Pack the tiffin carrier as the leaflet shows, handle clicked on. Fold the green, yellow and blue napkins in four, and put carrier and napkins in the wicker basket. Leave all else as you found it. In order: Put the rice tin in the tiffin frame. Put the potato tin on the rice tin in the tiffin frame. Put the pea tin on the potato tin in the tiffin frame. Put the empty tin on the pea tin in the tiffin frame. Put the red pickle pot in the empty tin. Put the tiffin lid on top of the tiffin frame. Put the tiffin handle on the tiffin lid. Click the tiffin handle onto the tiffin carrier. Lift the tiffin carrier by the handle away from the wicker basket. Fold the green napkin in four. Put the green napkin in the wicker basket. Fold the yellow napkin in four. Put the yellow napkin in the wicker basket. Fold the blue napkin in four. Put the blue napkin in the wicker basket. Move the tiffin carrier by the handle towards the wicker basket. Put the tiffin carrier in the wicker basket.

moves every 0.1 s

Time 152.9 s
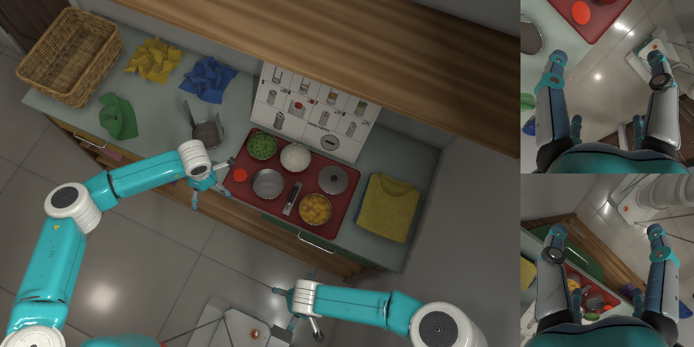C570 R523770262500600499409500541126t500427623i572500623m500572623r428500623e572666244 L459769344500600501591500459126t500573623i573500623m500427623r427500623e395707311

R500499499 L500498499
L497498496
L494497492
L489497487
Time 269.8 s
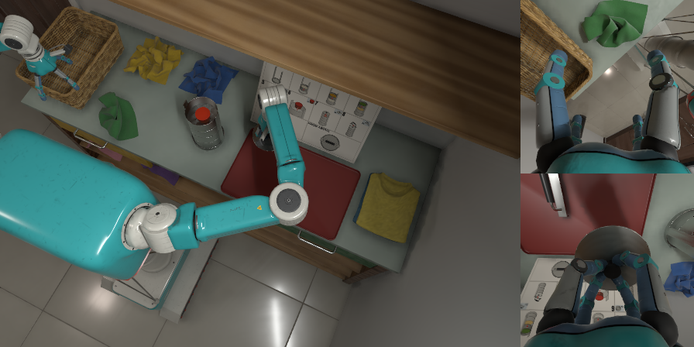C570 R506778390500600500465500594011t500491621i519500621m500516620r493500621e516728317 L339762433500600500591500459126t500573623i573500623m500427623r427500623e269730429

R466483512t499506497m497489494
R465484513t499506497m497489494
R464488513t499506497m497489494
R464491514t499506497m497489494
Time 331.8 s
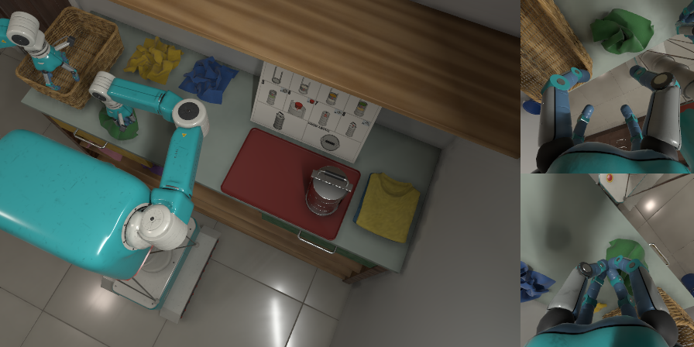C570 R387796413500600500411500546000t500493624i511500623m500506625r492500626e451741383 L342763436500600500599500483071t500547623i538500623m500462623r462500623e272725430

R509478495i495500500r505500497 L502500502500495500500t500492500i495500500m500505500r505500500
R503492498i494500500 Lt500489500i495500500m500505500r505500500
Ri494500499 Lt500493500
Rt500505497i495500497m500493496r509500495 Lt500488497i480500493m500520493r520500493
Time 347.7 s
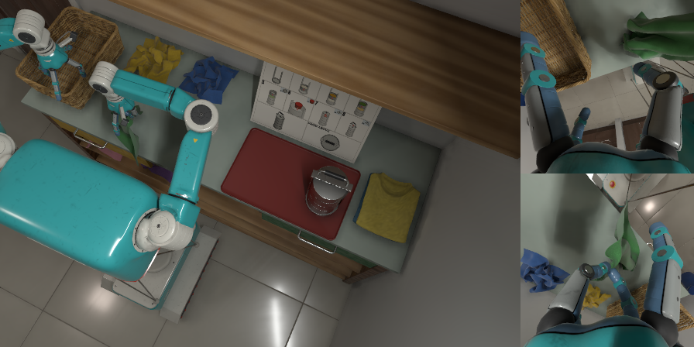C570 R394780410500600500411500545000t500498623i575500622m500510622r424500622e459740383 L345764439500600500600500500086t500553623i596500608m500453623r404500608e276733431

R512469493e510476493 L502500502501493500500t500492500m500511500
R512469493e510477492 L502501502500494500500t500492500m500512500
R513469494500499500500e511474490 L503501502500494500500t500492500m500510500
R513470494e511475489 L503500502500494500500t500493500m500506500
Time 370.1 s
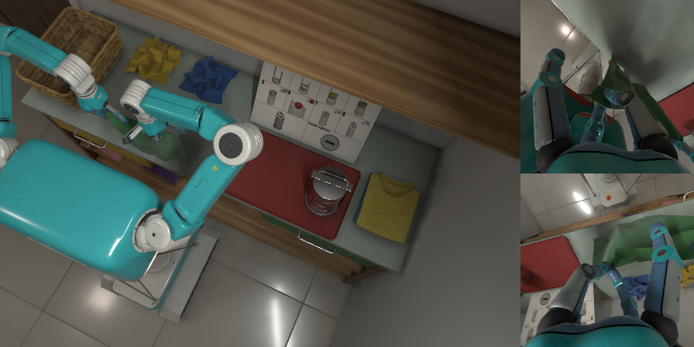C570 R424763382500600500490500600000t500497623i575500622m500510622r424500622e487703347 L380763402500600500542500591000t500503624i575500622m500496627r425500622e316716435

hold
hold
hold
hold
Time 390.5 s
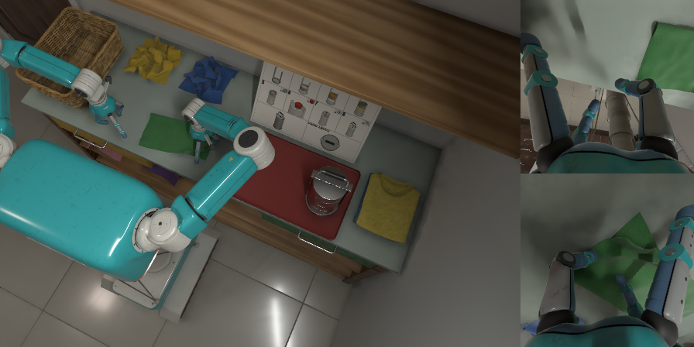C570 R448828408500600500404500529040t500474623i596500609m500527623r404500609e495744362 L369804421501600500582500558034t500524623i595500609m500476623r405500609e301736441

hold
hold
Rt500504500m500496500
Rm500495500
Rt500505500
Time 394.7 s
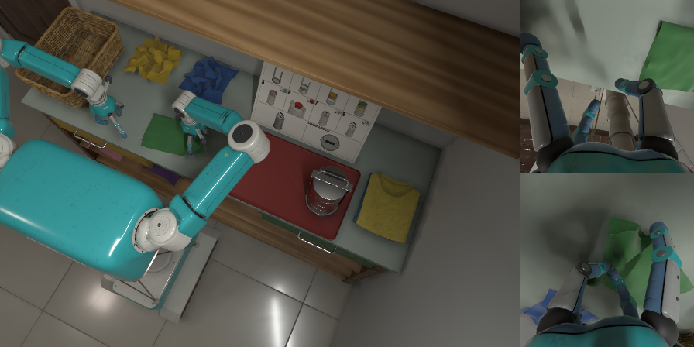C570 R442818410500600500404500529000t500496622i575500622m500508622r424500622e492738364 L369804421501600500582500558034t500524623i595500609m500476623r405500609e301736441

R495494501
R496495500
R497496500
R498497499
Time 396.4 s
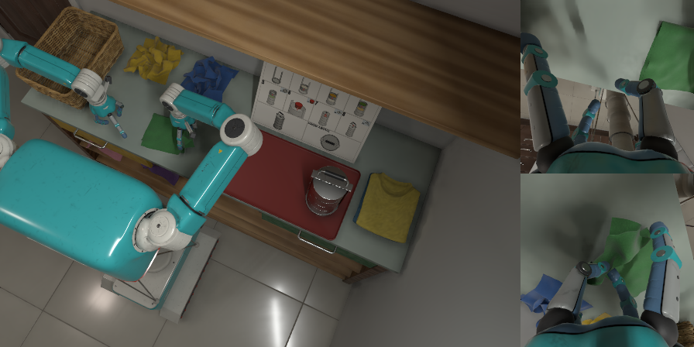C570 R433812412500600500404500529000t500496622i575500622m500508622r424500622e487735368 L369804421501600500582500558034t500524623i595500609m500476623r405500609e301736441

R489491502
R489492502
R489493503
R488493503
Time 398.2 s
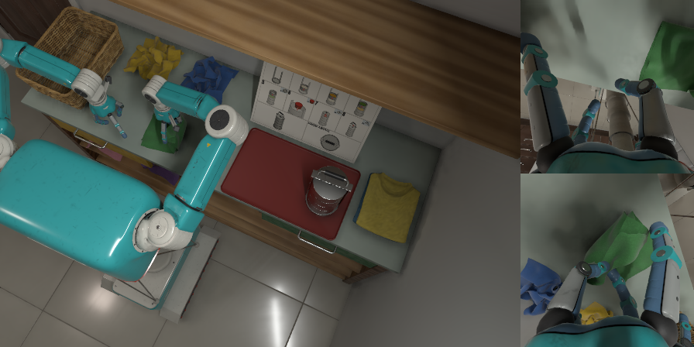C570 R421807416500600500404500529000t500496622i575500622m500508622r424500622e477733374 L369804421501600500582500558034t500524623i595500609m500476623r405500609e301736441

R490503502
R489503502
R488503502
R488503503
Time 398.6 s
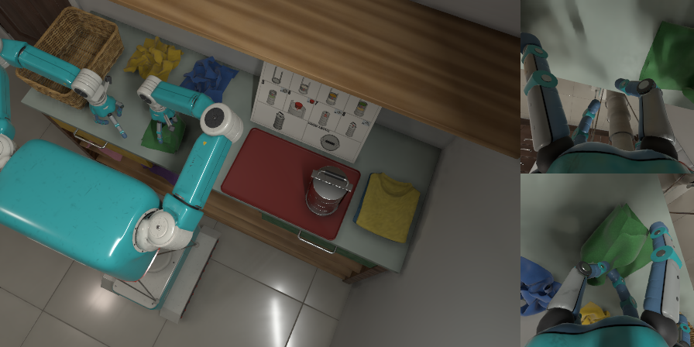C570 R417809417500600500404500529000t500496622i575500622m500508622r424500622e473735376 L369804421501600500582500558034t500524623i595500609m500476623r405500609e301736441

R488504502
R489504502
R489505502
R489505503
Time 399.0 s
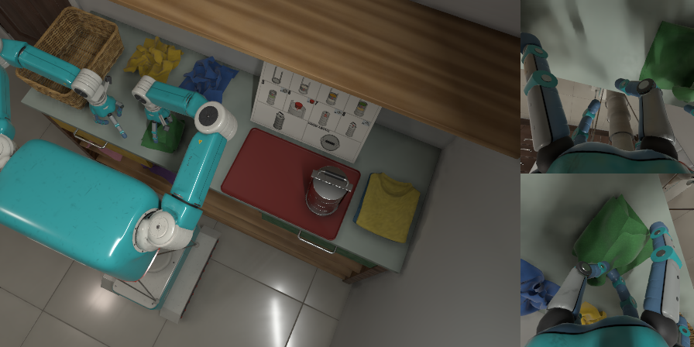C570 R412811418500600500404500529000t500496622i575500622m500508622r424500622e469737379 L369804421501600500582500558034t500524623i595500609m500476623r405500609e301736441

R490506502
R490506502
R490507502e488503505
R490507502
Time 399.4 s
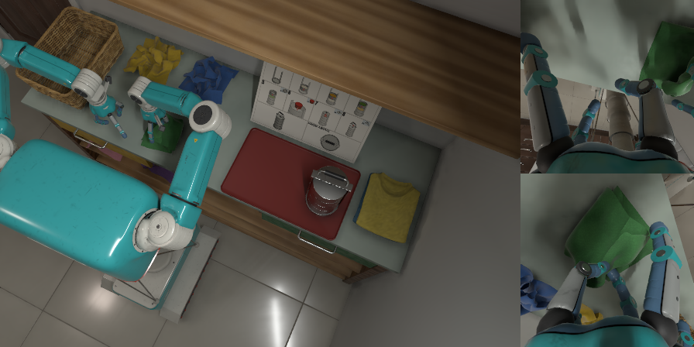C570 R407815420500600500404500529000t500496622i575500622m500508622r424500622e464739381 L369804421501600500582500558034t500524623i595500609m500476623r405500609e301736441

R490507501
R491508501
R492508502
R492508502
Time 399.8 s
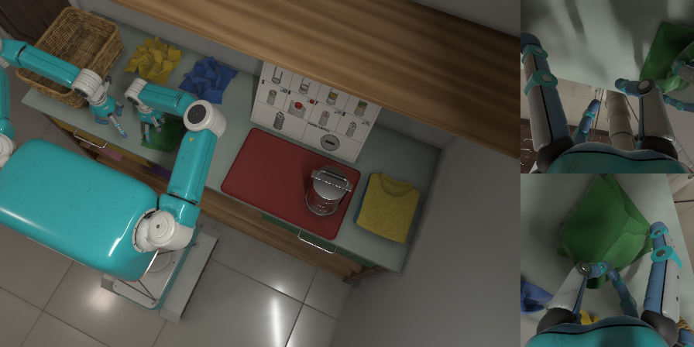C570 R404819421500600500404500529000t500496622i575500622m500508622r424500622e460742382 L369804421501600500582500558034t500524623i595500609m500476623r405500609e301736441

R494508501
R496507500
R497506500
R497505500
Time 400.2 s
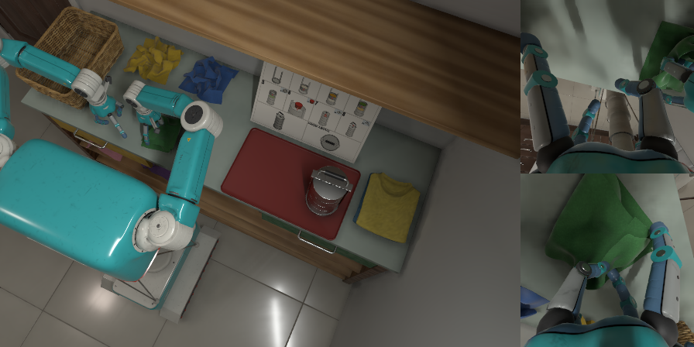C570 R401822421500600500404500529000t500496622i575500622m500508622r424500622e458744383 L369804421501600500582500558034t500524623i595500609m500476623r405500609e301736441

R498503500
R498502500
hold
hold
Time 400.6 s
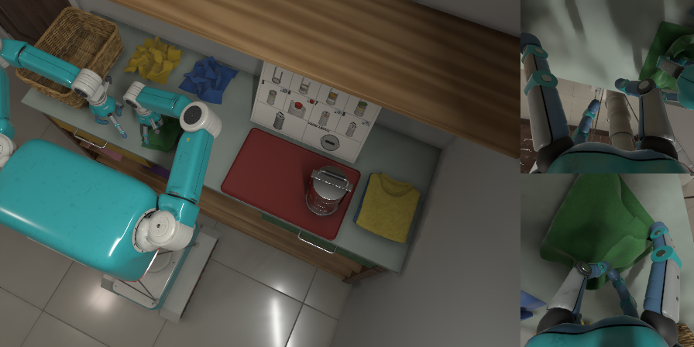C570 R401824421500600500404500529000t500496622i575500622m500508622r424500622e457746383 L369804421501600500582500558034t500524623i595500609m500476623r405500609e301736441

hold
Rt500519484i502500499m500470474r498500499
Rt500501495i510500495m500489490r490500495
Rt500480501i517500490m500514500r485500491
Rt500473502i515500490m500525502r486500491
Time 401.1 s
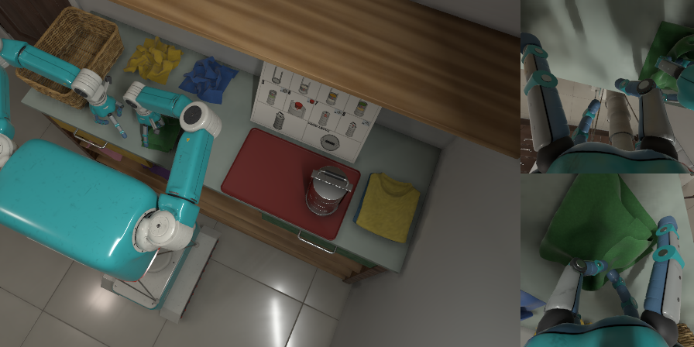C570 R401824421500600500404500529009t500487621i587500616m500510620r414500617e457745383 L369804421501600500582500558034t500524623i595500609m500476623r405500609e301736441

Rt500471503i512500491m500530504r490500493
Rt500485501i507500494m500519502r491500493
Rt500496500i506500494m500507500
Ri503500497
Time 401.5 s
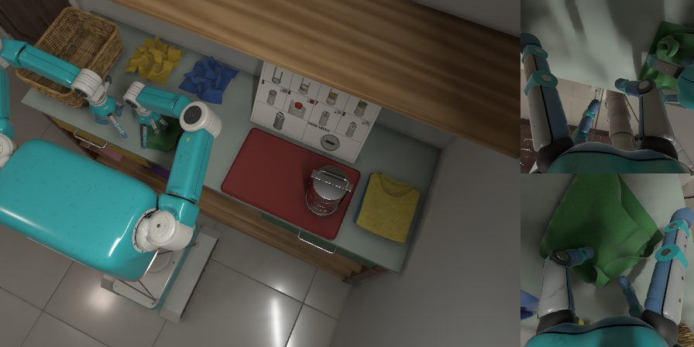C570 R401824421500600500404500529053t500466623i594500611m500533623r405500609e457745383 L369804421501600500582500558034t500524623i595500609m500476623r405500609e301736441

Ri503500497
Ri502500498
Ri502500498
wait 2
R500499499i504500496 L499498500500501500500
R499500499 L498498502500502500500
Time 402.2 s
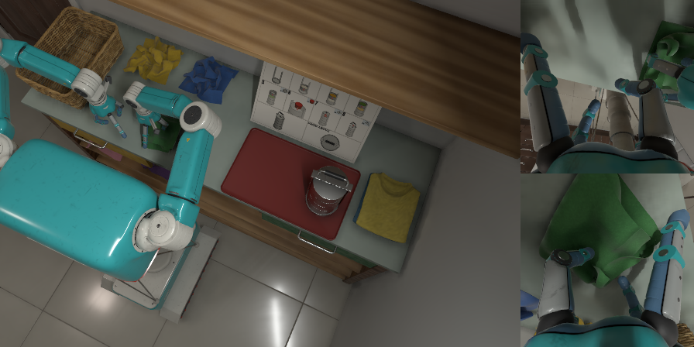C570 R401824421500600500404500529052t500467623i592500612m500533623r404500609e457745383 L369804421501600500582500557034t500524623i595500609m500476623r405500609e301736441

R499501499 L496498503500504500500
R498502500 L495497503500505500500
R498502500 L495497504500506500500
R497502500 L494496506500507500500
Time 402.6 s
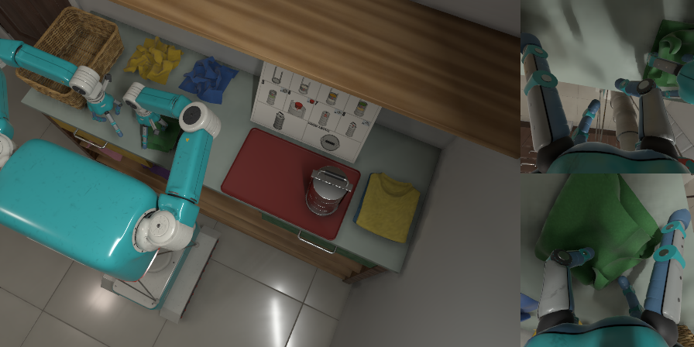C570 R400825422500600500404500529052t500467623i592500612m500533623r404500609e457746384 L367803423500600500586500550034t500524623i595500609m500476623r405500609e299736440

R496501501 L493496506500507500500
R496500501 L493496506500507500500
R495499500 L494496506500507500500
R495499500 L494496506501507500500
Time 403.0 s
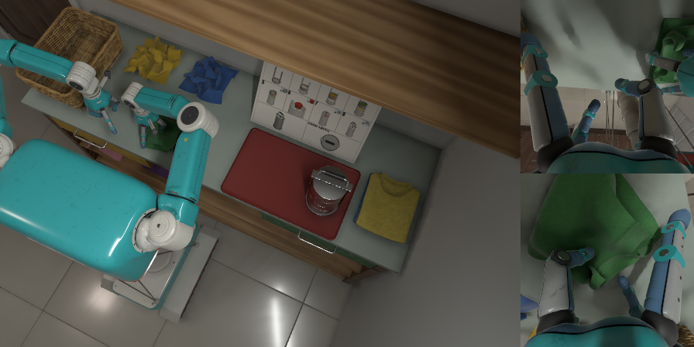C570 R398826422500600500404500529052t500467623i592500612m500533623r404500609e455747384 L365802426500600500591500541034t500524623i595500609m500476623r405500609e295735439

R495499501 L493497506501507500500
R495499501 L493497506500507500500
R494499501 L494496506500507500500
R494499501 L494496505500508500500
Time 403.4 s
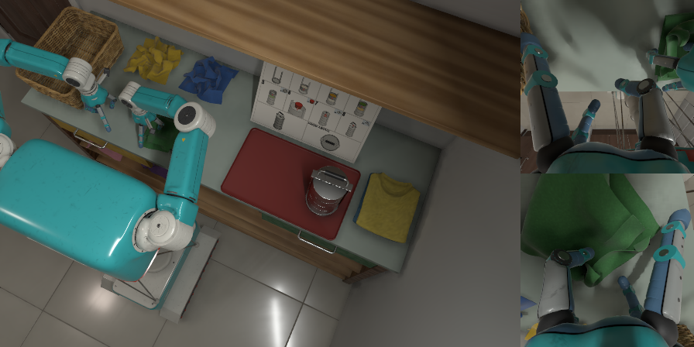C570 R396826423500600500404500529052t500467623i592500612m500533623r404500609e453748385 L362801429500600500595500530034t500524623i595500609m500476623r405500609e291735438

R495498501 L493496505500508500500
R495498501 L493497506500507500500
R495499500 L493497506500507500500
R495499500 L493496506500507500500
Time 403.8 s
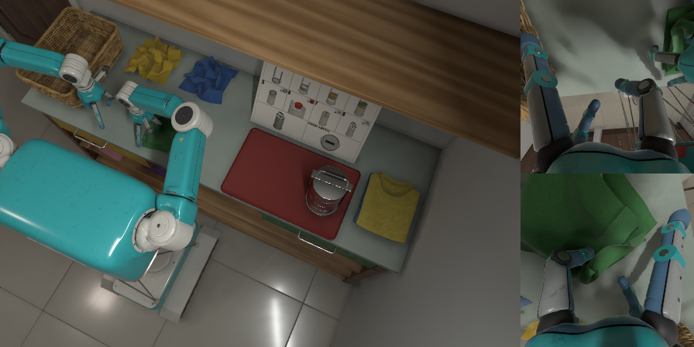C570 R394826424500600500404500529052t500467623i592500612m500533623r404500609e451748385 L359800432500600500598500520034t500524623i595500609m500476623r405500609e288735437

R495499501 L494496506500507500500
R495499501 L494496506500507500500
R495499501 L494496506500507500500
R494498501 L495497505500507500500
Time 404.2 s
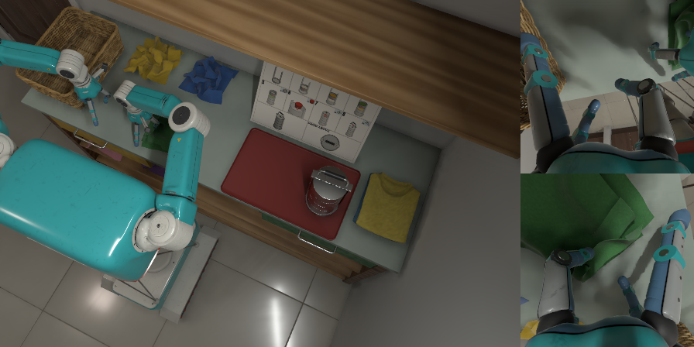C570 R392826424500600500404500529052t500467623i592500612m500533623r404500609e449749385 L356799435500600500600500509034t500524623i595500609m500476623r405500609e285735436

R494498501 L496498504500507500500
R495498501 L497498504500507500500
R495498500 L498498504501508500500
R495498500 L498498504501508500500
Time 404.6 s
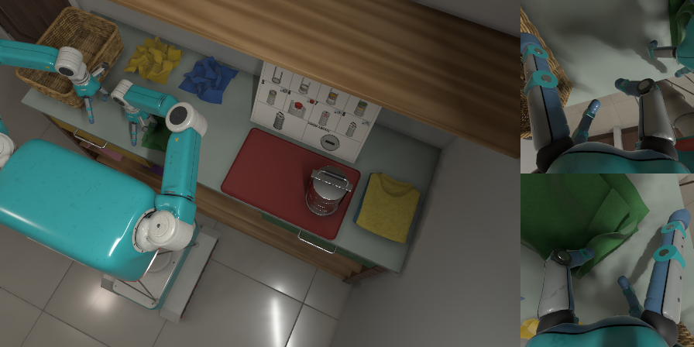C570 R390826425500600500404500529052t500467623i592500612m500533623r404500609e446750385 L355799437500600500600500497034t500524623i595500609m500476623r405500609e284735436

R494498501 L497498504500507500500
R494498501 L497498504500507500500
R495498501 L497498504500507500500
R496497501e493497501 L497497504500507500500
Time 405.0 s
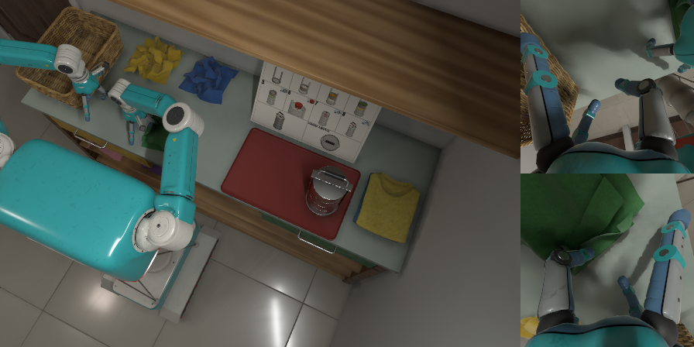C570 R387826426500600499404500529052t500467623i592500612m500533623r404500609e444750386 L354798439500600500599500487034t500524623i595500609m500476623r405500609e283735435

R495497500 L497497504500507500500
R494497500 L497497504500507500500
R495498501 L498498503500507500500
R496498501 L498498503500506500500
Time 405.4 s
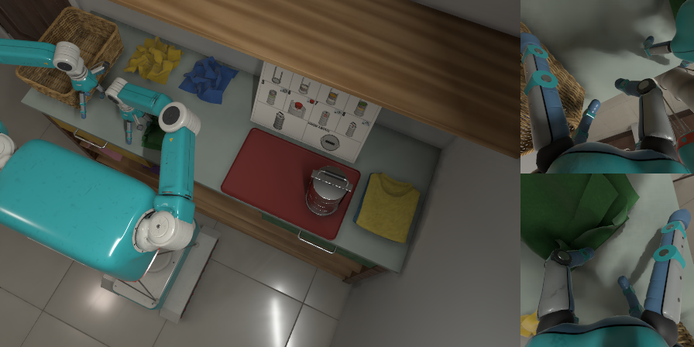C570 R385825426500600500404500529052t500467623i592500612m500533623r404500609e442749386 L353798441500600500597500476034t500524623i595500609m500476623r405500609e282736435

R497498500 L498498502500504500500
R497498500 L499498501500503500500
L499499501500503500500
L499499501
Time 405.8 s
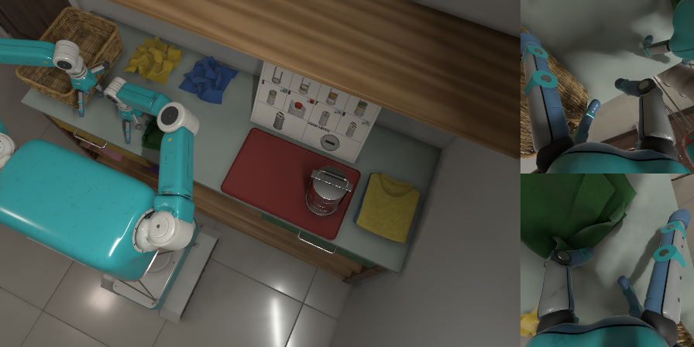C570 R385825427500600500404500529052t500467623i592500612m500533623r404500609e440749386 L353798442500600500596500472034t500524623i595500609m500476623r405500609e281736435

R499498499 L499499500501501500500
hold
L500498499
R500499500
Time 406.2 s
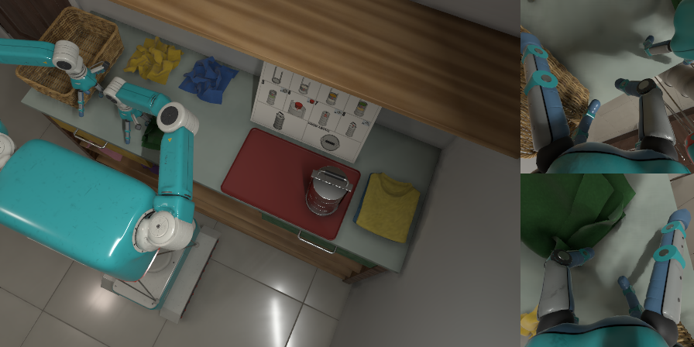C570 R384825426500600500404500529052t500467623i592500612m500533623r404500609e440749386 L353798442500600501596500471034t500524623i595500609m500476623r405500609e281736435

hold
R500498499
R500493499
R501487499
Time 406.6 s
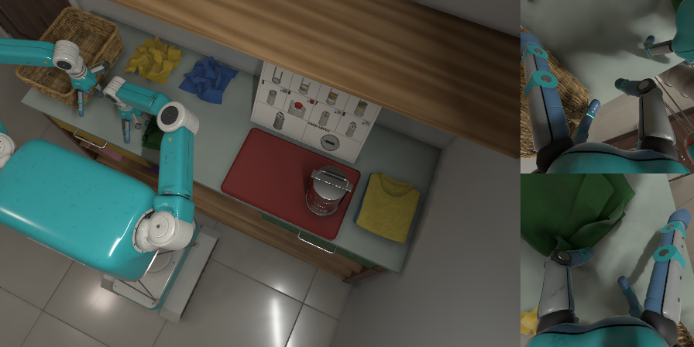C570 R384823427500600500404500529052t500467623i592500612m500533623r404500609e441749386 L353798442500600501596500471034t500524623i595500609m500476623r405500609e281736435

R502480499
R503475498
R509473497500502500500
R517474494500504500500
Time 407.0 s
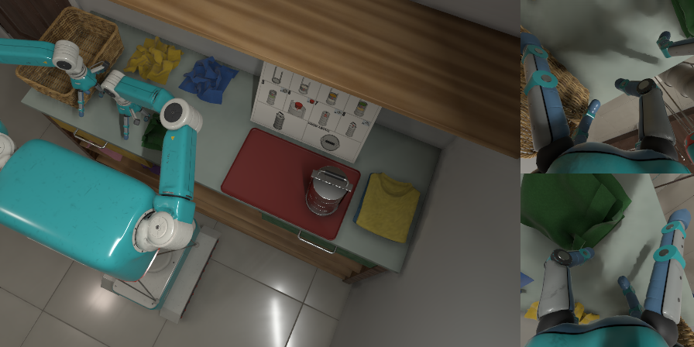C570 R388813426500600500405500531052t500467623i592500612m500533623r404500609e444743385 L353798442500600501596500471034t500524623i595500609m500476623r405500609e281736435

R526479491500507500500e527480495
R533485488500510500500
R536488487500511500500
R536490486500511500500
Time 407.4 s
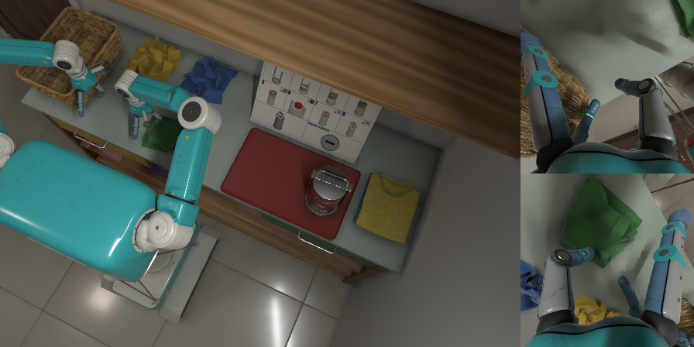C570 R402807421500600500410500544052t500467623i592500612m500533623r404500609e458736382 L353798442500600501596500471034t500524623i595500609m500476623r405500609e281736435

R536490487500511500500
R536489487500511500500e532487485
R537489486500511500500
R537489486500510499500
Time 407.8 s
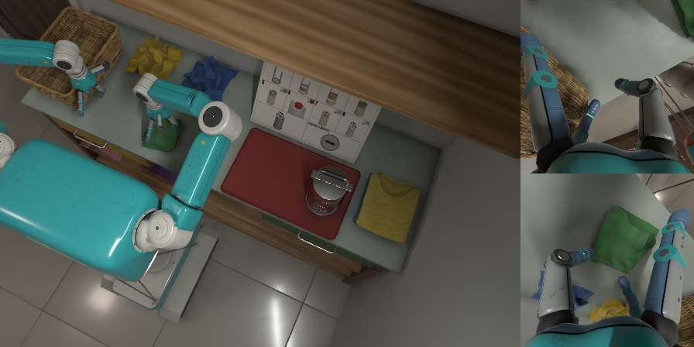C570 R418803415500600501419499559052t500467623i592500612m500533623r404500609e473730375 L353798442500600501596500471034t500524623i595500609m500476623r405500609e281736435

R536489487499510500500
R536490487499511500500
R537492487500511500500
R537493486500511500500e526492476
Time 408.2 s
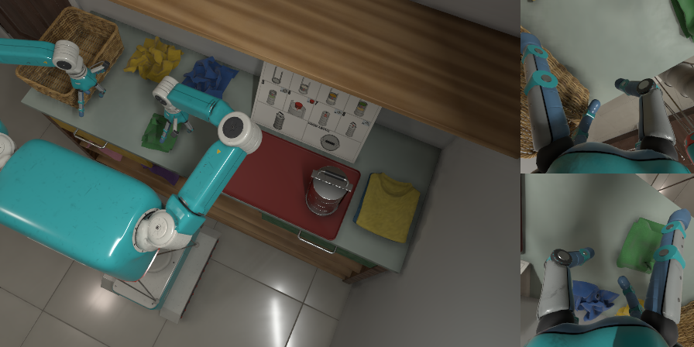C570 R434800409500600501429499571052t500467623i592500612m500533623r404500609e486728365 L353798442500600501596500471034t500524623i595500609m500476623r405500609e281736435

R537495487500511500500e524492475
R538497487500511499500
R538499487499511500500
R537499487499512500500
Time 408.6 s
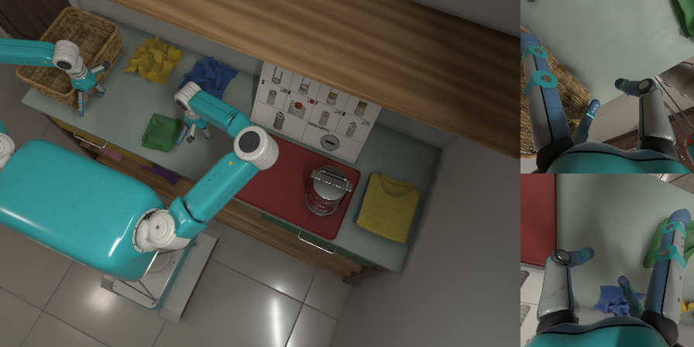C570 R450799404500600500443500582052t500467623i592500612m500533623r404500609e497726354 L353798442500600501596500471034t500524623i595500609m500476623r405500609e281736435

R534499488500511500500
R529498490500509499500
R524498491500507499500
R520499493500506500500
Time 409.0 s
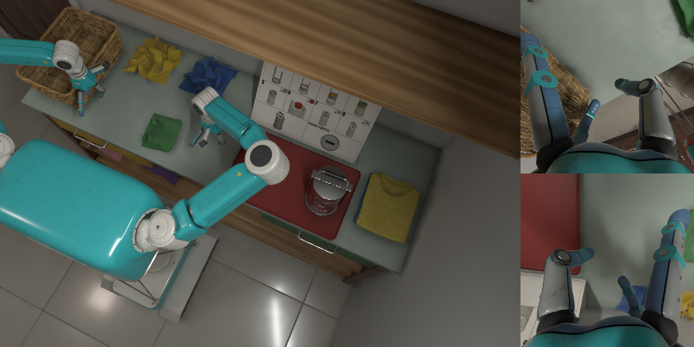C570 R462799400500600500454500589052t500467623i592500612m500533623r404500609e503726344 L353798442500600501596500471034t500524623i595500609m500476623r405500609e281736435

R515499494500504500500
R510499496500503500500
R505499498
hold
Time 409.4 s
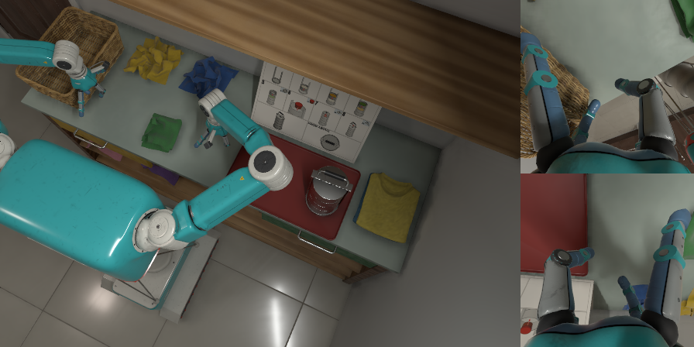C570 R466799398500600500457500590052t500467623i592500612m500533623r404500609e506727340 L353798442500600501596500471034t500524623i595500609m500476623r405500609e281736435

R500498499
Re499497500
hold
hold
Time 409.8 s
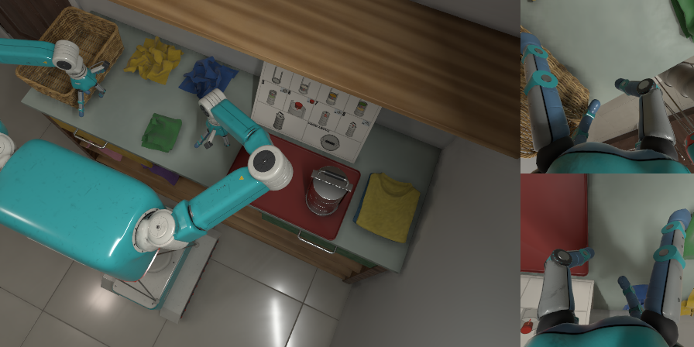C570 R466799398500600500457500590052t500467623i592500612m500533623r404500609e505726340 L353798442500600501596500471034t500524623i595500609m500476623r405500609e281736435

L504500497t500498500i501500499m500503500r499500499
L510501495t500494498m500509497
L516501493t500498500m500502500e514498506
L520501491t500492497i500500499m500511496r500500499
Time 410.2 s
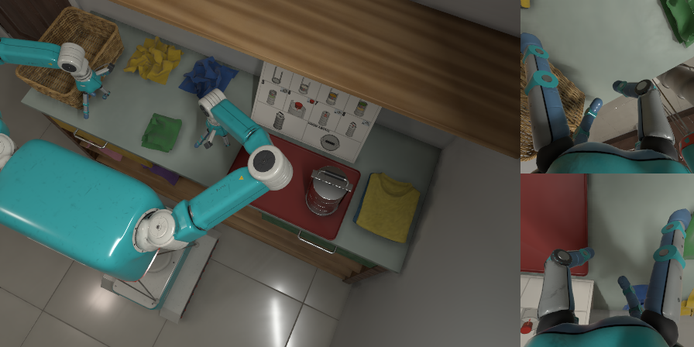C570 R466799398500600500457500590052t500467623i592500612m500533623r404500609e505726340 L358799440500600501596500471026t500520622i595500610m500481622r405500610e285736436

L526502488t500502501i502500498m500497501r498500498
L531504486m500497501
L533505485
L533504485
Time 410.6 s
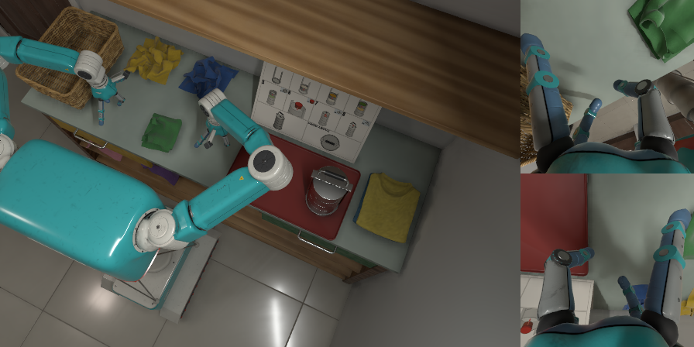C570 R466799398500600500457500590052t500467623i592500612m500533623r404500609e505726340 L371801434500600500596501471029t500521623i594500610m500479623r406500610e298737441

L533504486i503500497
L533504486
L532504486
L532504485i502500498
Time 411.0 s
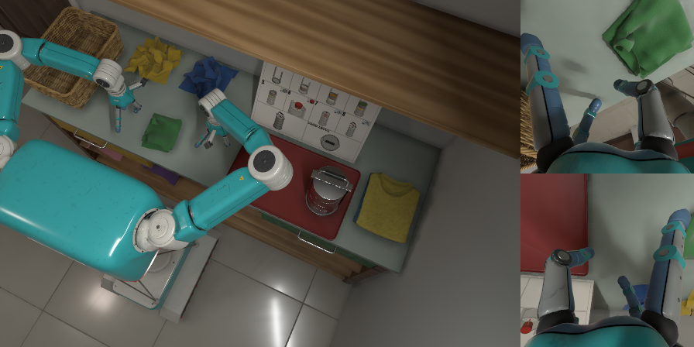C570 R466799398500600500457500590052t500467623i592500612m500533623r404500609e505726340 L386803428499600500596501471030t500522623i594500610m500478623r405500610e314739442

L532504485e534502499
L533504486e536503497
L533504486e534505496
L532505485499500499500e534506494
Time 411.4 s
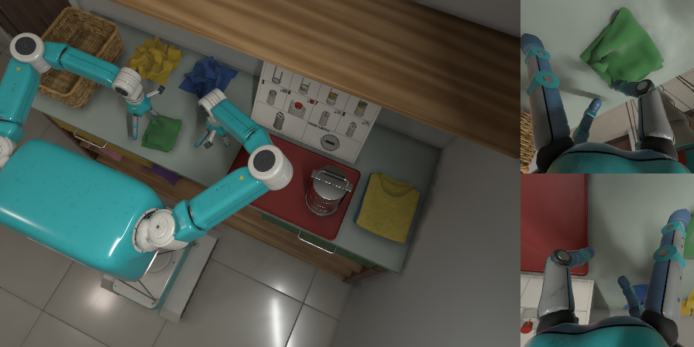C570 R466799398500600500457500590052t500467623i592500612m500533623r404500609e505726340 L400806422500600500596500471030t500522623i594500611m500478623r405500610e329741441

L531507486
L531509487500501500500
L531511487
L529514487
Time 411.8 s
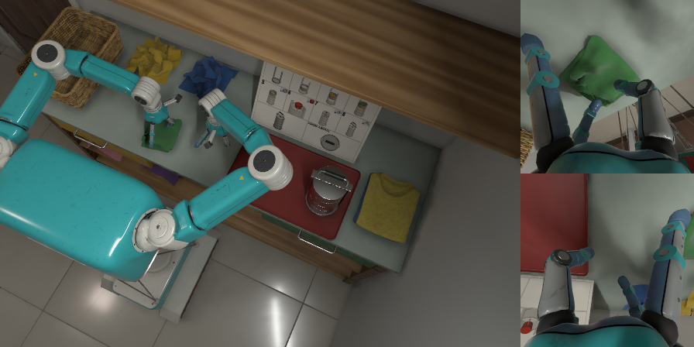C570 R466799398500600500457500590052t500467623i592500612m500533623r404500609e505726340 L414811416499600499595500470030t500522623i594500611m500478623r405500610e344744437

L523515490500501499500
L517516493
L509516496
L503515498
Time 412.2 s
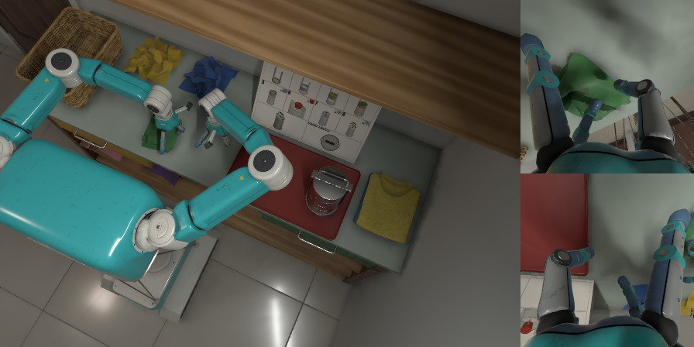C570 R466799398500600500457500590052t500467623i592500612m500533623r404500609e505726340 L420818413500600499595500470030t500522623i594500611m500478623r405500610e352750434

L500512499
L500508499
L500504499
hold
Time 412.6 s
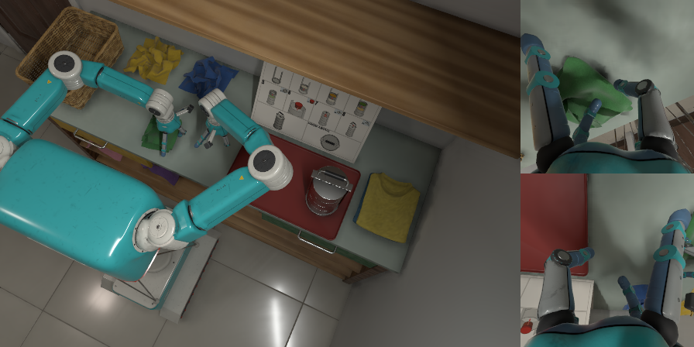C570 R466799398500600500457500590052t500467623i592500612m500533623r404500609e505726340 L420822413500600499595500470030t500522623i594500611m500478623r405500610e352752433

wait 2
L499500499
L498502500
L497504500
L497505500
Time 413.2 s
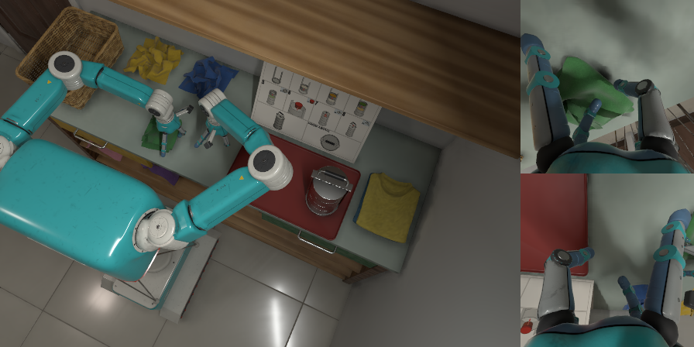C570 R466799398500600500457500590052t500467623i592500612m500533623r404500609e505726340 L420823414500600499595500470030t500522623i594500611m500478623r405500610e352753433

L497506500
L497507499501500500500
L498507499
L500505499
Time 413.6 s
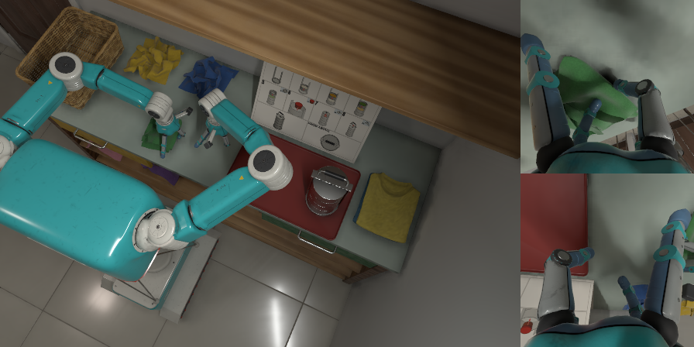C570 R466799398500600500457500590052t500467623i592500612m500533623r404500609e505726340 L419826414500600500595500469030t500522623i594500611m500478623r405500610e351755434

L500503499
L500502499
hold
hold
Lt500496500m500502501r498500498
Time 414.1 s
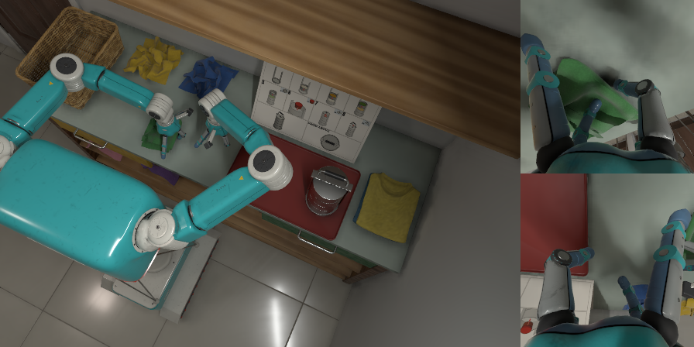C570 R466799398500600500457500590052t500467623i592500612m500533623r404500609e505726340 L419828414500600500595500470029t500522623i594500611m500479622r405500610e352755433

Lt500495500m500503501
hold
L500501499500500500500t500495500m500504500
Lt500495500m500505500
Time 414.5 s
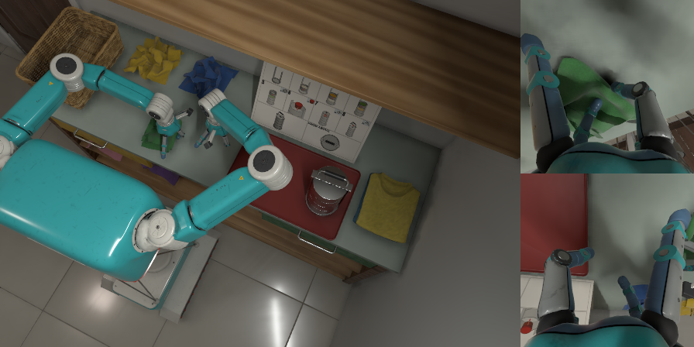C570 R466799398500600500457500590052t500467623i592500612m500533623r404500609e505726340 L419827414500600500595501470021t500516623i594500611m500481623r406500610e352755433

Lt500495500m500502500r498500498
Lt500495500m500499500
Lt500495500
Lt500495500
